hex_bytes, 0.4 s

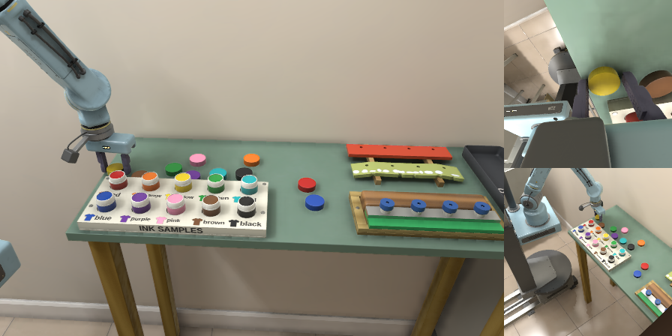R -347 522 773, 0 100 0, 99 0 -15, 46. Base. Camera 535, 0 56 83, 100 0 0

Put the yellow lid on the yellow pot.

7FB7FC8008008008007A2800800800
